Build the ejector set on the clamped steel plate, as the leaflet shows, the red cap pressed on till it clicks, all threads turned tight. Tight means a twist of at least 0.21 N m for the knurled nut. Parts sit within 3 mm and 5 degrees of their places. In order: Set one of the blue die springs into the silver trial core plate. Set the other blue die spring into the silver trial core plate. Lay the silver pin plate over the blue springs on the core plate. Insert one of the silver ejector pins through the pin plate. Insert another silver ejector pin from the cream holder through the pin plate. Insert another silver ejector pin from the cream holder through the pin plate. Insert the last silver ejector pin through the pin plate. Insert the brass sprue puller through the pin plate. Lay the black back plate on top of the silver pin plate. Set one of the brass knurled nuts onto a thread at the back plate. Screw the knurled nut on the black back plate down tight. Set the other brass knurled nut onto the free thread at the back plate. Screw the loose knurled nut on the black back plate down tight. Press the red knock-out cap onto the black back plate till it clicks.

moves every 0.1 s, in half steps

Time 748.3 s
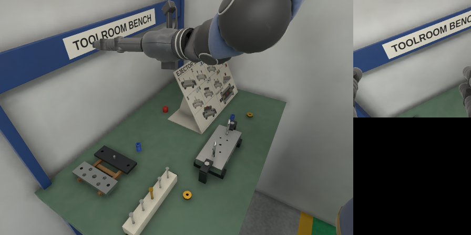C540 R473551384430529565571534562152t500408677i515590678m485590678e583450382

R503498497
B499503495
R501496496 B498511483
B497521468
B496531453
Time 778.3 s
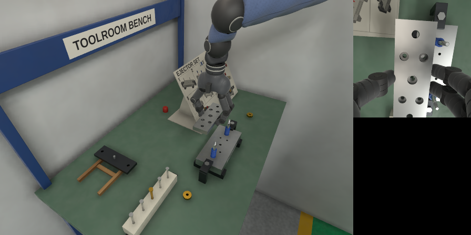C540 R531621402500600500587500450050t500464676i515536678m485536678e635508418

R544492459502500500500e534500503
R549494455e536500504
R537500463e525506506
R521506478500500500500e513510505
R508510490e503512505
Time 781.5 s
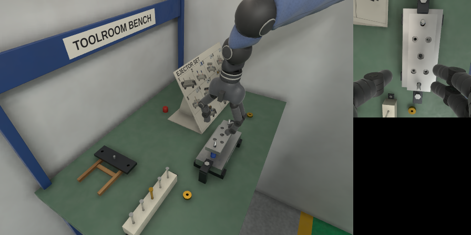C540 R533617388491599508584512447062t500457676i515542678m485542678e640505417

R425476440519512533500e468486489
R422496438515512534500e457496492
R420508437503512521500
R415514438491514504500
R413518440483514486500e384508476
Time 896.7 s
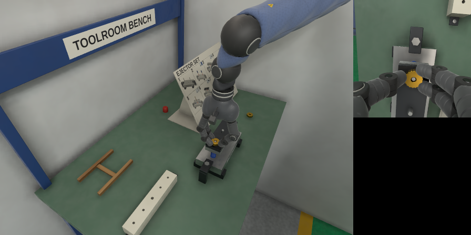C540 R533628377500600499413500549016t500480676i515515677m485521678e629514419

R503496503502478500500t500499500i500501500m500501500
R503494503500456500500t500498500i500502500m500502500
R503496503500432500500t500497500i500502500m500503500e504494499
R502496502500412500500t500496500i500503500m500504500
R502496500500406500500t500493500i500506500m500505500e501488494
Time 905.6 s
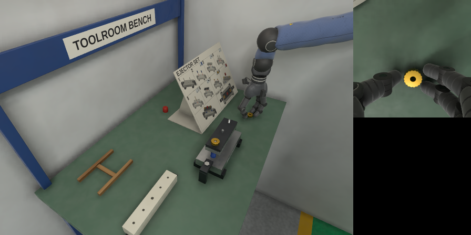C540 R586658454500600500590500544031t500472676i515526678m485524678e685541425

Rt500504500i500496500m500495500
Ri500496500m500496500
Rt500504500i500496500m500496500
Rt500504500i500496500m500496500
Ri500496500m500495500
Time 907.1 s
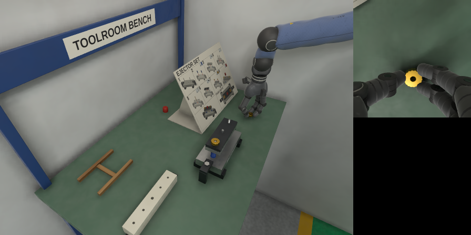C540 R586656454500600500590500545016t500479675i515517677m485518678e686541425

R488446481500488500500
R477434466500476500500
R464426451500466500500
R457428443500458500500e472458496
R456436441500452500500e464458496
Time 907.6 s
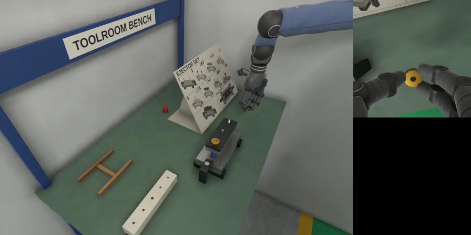C540 R578639443499600501572500569016t500479675i515517677m485518678e683533424

R456440439498450500500e464460496
R458444441498452500500
R456444441498452500500
R456446441498450500500
R456446441500450500500
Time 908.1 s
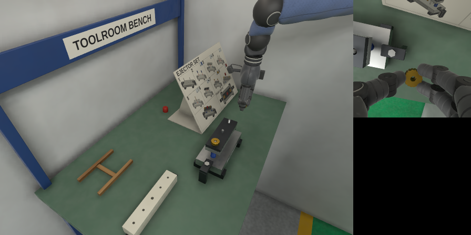C540 R565624427500600500532500595016t500479675i515517677m485518678e673521422

R456444439500452500500e461458489
R453442434498454500500e455436480
R450448432498458500500e451428473
R453460436498464500500e453448479
R466486451498476502500e467480493
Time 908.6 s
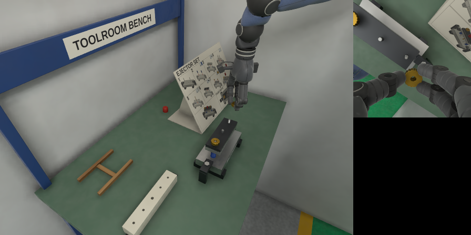C540 R554612411500600500495500600016t500479675i515517677m485518678e659504416

R480508471500488502500e481502502
R493510486
Rt500516494i500487495m500485494
hold
hold
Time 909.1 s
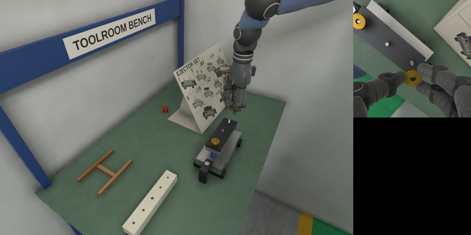C540 R551614408500600500490500599016t500479676i515517677m485518678e657504416

hold
R498498498
R498510498
R495530495
R493542494
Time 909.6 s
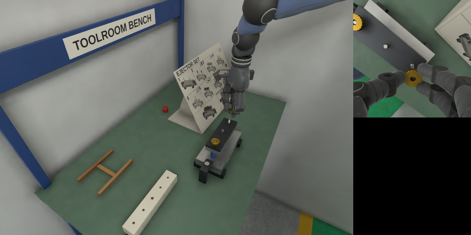C540 R550619407500600500490500599016t500479676i515517677m485518678e655506417

R495540497
R498526498
R501510494
hold
hold
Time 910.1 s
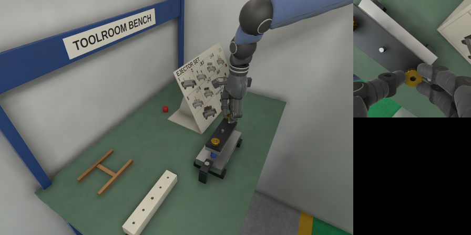C540 R549624407500600500490500599016t500479676i515517677m485518678e654509419

R500496498
hold
hold
R500496498
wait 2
R501500496
R500502498
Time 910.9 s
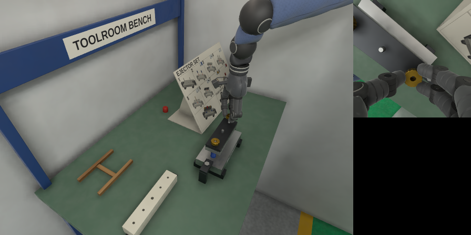C540 R549624408500600500490500599016t500479676i515517677m485518678e654509419

R500504498
R501506496
R501508496e498502502
R500510498
hold
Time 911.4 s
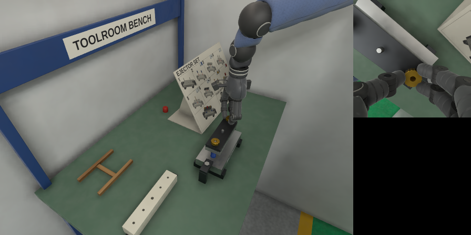C540 R549627408500600500490500599016t500478676i515517677m485517677e653509419

R500500498
hold
hold
R500498498500522500500
R500500498500548500500
R500500500500570500500
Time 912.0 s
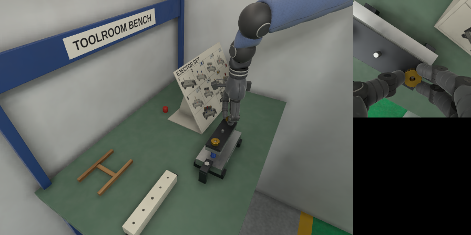C540 R549627407500600500507500600016t500478676i515516677m485516677e653511420

R500500500500588498500e499514506
R500500500500596498500
R498500500502596500500
R500500500502596500500e503516507
R500500502500598500500
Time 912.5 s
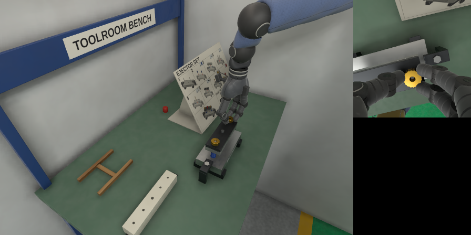C540 R549627408500600500575500566016t500478676i515516677m485516677e653514421

R500500502500598498500e501514506
R500500502502598498500
R500500502502596498500
R502500502500596500500e505516507
R502500502502598500500
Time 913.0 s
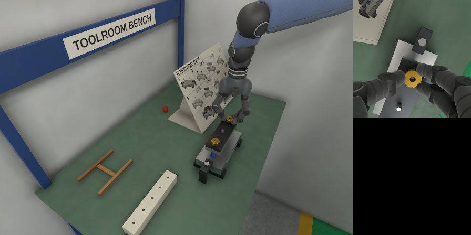C540 R549627408500600500598500480016t500478676i515516677m485517677e654517423

R502500502502598498500
R502500502500596498500e503514505
R503500503500596500500
R504500501502598500500e507516506
R504500501502598498500
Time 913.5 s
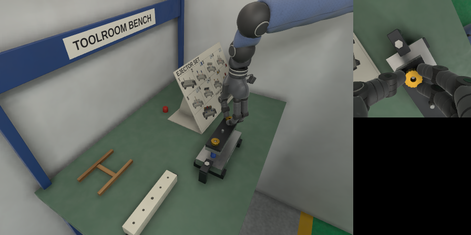C540 R549627408500600500534500406016t500479676i515517677m485518677e654520424

R504500501500596498500e501512504
R504500501500594498500
R504500499502594498500
R504500499502594498500e503512505
R502500498502592500500
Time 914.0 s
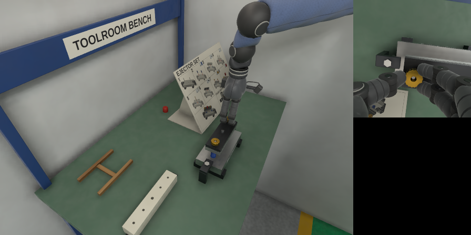C540 R550627408500600500448500415016t500480676i515517677m485518677e655523425

R502500498500590498500e503514505
R502500498500590498500e500496498
R502500498502590498500e499482494
R503500497502592498500e501488496
R500500498500592500500
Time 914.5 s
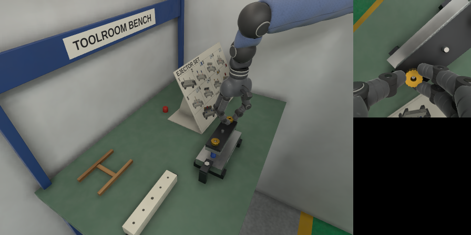C540 R550627408500600500401500484016t500479676i515517677m485518677e655521424

R500500498500592500500e501514504
R500500498500592498500
R500500498500592498500e499512504
R500500498500592498500
R500500498502578498500e498490498
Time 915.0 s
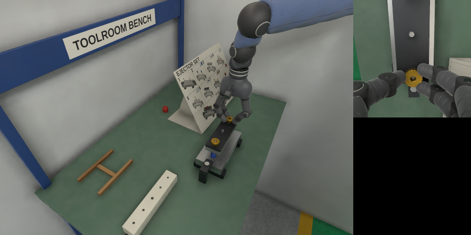C540 R550627407500600500419500558016t500479676i515517677m485517677e655524425

R500500498502560500500e500476492
R500500498500534500500
R502498498500512500500
Ri500487495m500487495
hold
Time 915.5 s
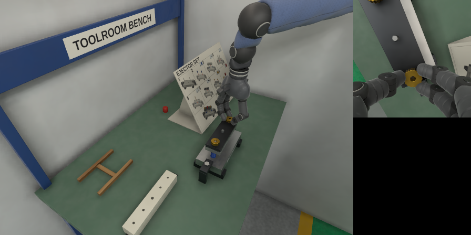C540 R550627407500600500445500584016t500478676i515516677m485517677e654520424

R500500498t500514495i500490496m500490497
R500498498t500505498i500496499m500496499
R502498498500498500500t500499500i500501500m500501500
R502498498500480500500t500498500i500502500m500502500
R502496498500458500500t500497500i500503500m500503500e500496498
R502494498500434500500t500497500i500504500m500504500
R501494496500416500500t500495500i500508500m500508500e500494498
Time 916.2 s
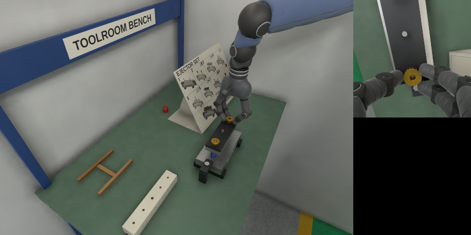C540 R550627408500600500422500563024t500474676i515521677m485520677e655519423

R501494496500408500500t500495500i500508500
R500494498500408500500t500498500e501490496
R502494498500408500500i500502501m500502501
R502494498500408500500e501492496
R500496500500408500500
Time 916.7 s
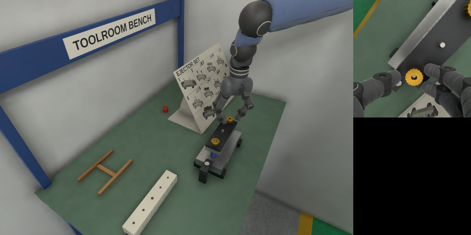C540 R550626408500600500402500480035t500471676i515528678m485527678e655516422

R500496500500408500500e498494498
R500498498500408500500
R498496498500408500500e498492498
R498496498500408500500
R500496498500408500500e499490496
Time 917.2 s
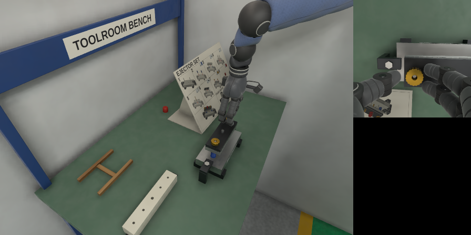C540 R550626408500600500454500411034t500471676i515528678m485527678e654513421

R500498498498408500500
R498496498498408502500e499490496
R498498498500408502500
R498496498502408500500e497490495
R498498498500408500500
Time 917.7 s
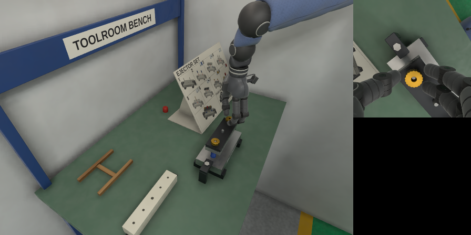C540 R550626409500600500540500408034t500471676i515528678m485527678e653509419

R498498498500406500500e497490495
R498496498500406502500
R499494496500408502500e499488494
R499498496500408500500
R499498496500408500500
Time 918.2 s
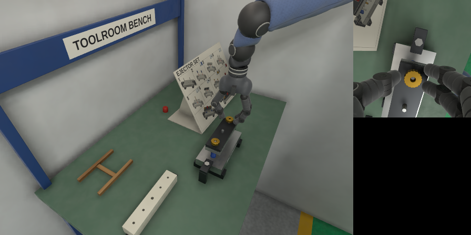C540 R549626409500600500597500475034t500471676i515528678m485527678e652505417

R499498496500408500500e499490496
R501496496500408502500
R501494494500408502500e500486492
R501498494500408500500
R499498494500408500500
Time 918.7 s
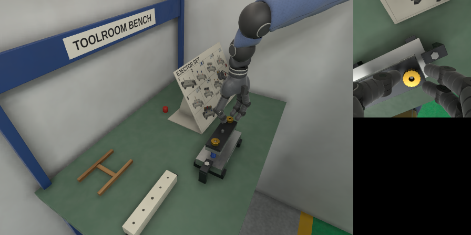C540 R549626408500600500581500559034t500471676i515528678m485527678e651501415

R501496496498408500500e497488493
R503496497498408500500
R501498496500408502500e497488493
R501500496500412502500
R501498496500424500500e508530518
